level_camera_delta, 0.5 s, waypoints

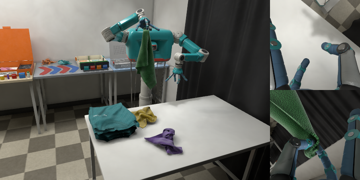R 89 146 1445, 19 42 -89, 9 -91 -41, 1, tips 0 -9 121, 85 0 117, 0 6 119, -75 0 122. L 376 588 1618, -1 100 0, -20 0 98, 40, tips 0 27 123, 95 0 110, 0 -26 123, -94 0 111. Base. Camera 1615, 1 39 92, 100 -3 0

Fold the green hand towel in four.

R500500499500501500499t500518487i500500500m500477481r500500500 L500500501500500500500t500500500i502500498m500500500r496500497 B526494598
